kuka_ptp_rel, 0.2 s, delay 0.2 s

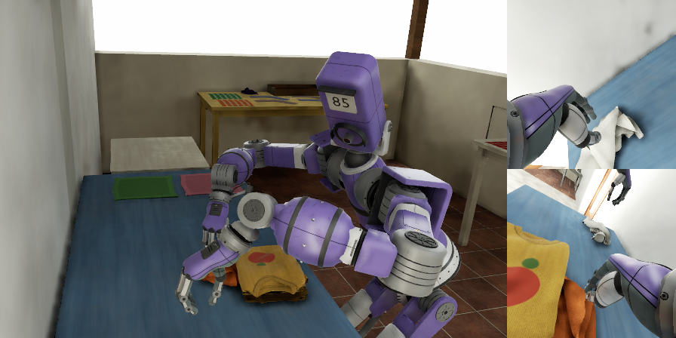R joints 102 59 -76 120 82 -56 -3, 461 -114 893, 0 0 -100, 47 88 -1, 0, tips 15 45 123, 22 54 125, 3 50 125, -13 51 121. L joints 130 64 -88 103 73 -70 41, 579 290 1011, 0 0 -100, -100 1 0, 24, tips 15 -27 124, 21 -66 125, 4 -66 125, -13 -67 122. Torso joints 370. Base. Camera 715 1058 1560, -27 -91 -32, -96 27 5

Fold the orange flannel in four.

R: PTP_REL {A1 0.22, A2 0.56, A3 -0.47, A4 0.56, A5 -2.56, A6 0.28, A7 4.42}
R: GRIP(23.8)
R: SET_thumb({thumb_x -0.1, thumb_y -12.6, thumb_z 1.0})
R: SET_index({index_x -0.4, index_y 10.4, index_z 0.3})
R: SET_middle({middle_x -0.1, middle_y 8.4, middle_z 0.0})
R: SET_ring({ring_x 0.5, ring_y 8.1, ring_z -1.0})
L: PTP_REL {A1 -0.06, A2 0.00, A3 -0.03, A4 -0.01, A5 -0.03, A6 0.06, A7 0.00}
